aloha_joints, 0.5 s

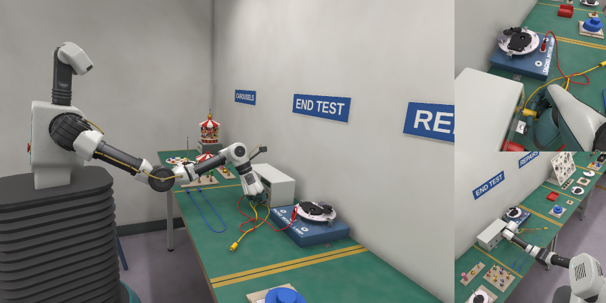R joints 59 19 57 -9 -89 108, 667 -479 828, 53 14 -84, -31 -89 -35, 2, tips 16 35 106, 19 58 108, 7 45 63, -10 43 56, -22 42 51. Torso joints 225. Base. Camera -52 -1199 1281, 58 78 -25, 81 -59 3
[1.031, 0.329, 0.995, -0.161, -1.554, 1.889, 0.02, 0.016, 0.035, 0.106, 0.019, 0.058, 0.108, 0.007, 0.045, 0.063, -0.010, 0.043, 0.056, -0.022, 0.042, 0.051, 0.225, 0.000, 0.000, 0.000]

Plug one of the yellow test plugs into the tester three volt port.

[1.116, 0.307, 0.844, -0.194, -1.485, 1.892, 0.00, 0.022, 0.063, 0.086, 0.025, 0.032, 0.086, 0.007, 0.045, 0.063, -0.011, 0.043, 0.056, -0.021, 0.042, 0.051, 0.225, 0.000, 0.000, -0.001]
